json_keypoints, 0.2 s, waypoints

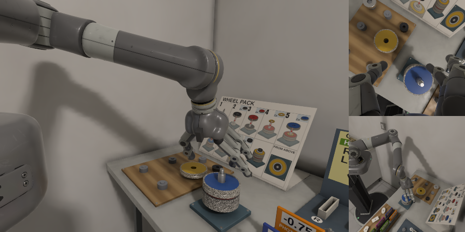R 565 -213 130, 41 -9 -91, -17 -99 2, 102, tips 0 -63 176, 30 104 172, 0 62 178, -30 105 171. Base. Camera 10 -256 374, 94 26 -21, 27 -96 1
{"arm": {"points": [515.7, -202.0, 238.4, 575.4, -153.3, 128.2, 554.7, -273.1, 131.1], "thumb": [0.0, -63.2, 176.2], "index": [30.3, 103.7, 171.8], "middle": [0.0, 61.6, 178.3], "ring": [-30.3, 105.2, 171.0]}, "base": [0.0, 0.0, 0.000]}

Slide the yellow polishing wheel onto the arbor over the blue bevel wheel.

{"arm": {"points": [558.5, -174.4, 233.0, 619.7, -124.2, 122.6, 595.3, -249.3, 125.7], "thumb": [0.0, -66.2, 176.2], "index": [30.3, 119.0, 161.3], "middle": [0.0, 64.6, 178.2], "ring": [-30.3, 120.6, 160.0]}}
